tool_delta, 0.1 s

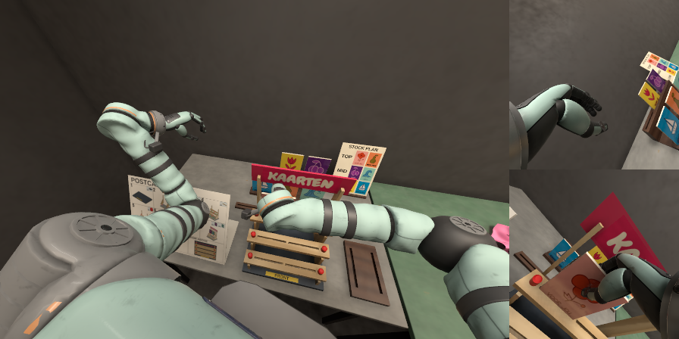R 70 464 317, 9 98 18, 19 -19 96, 8, tips 14 28 105, 21 48 106, 6 49 106. L -182 307 476, 35 86 37, -60 51 -62, 20, tips 12 -23 105, 20 -56 106, 5 -56 106. Base. Head 28 44. Camera 747, 0 70 71, 100 0 0

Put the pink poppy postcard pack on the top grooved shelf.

R500500500500500500502t499498500i500502500m500502500 L500500500500500500499t500500500i500499500 B500500500 E500500
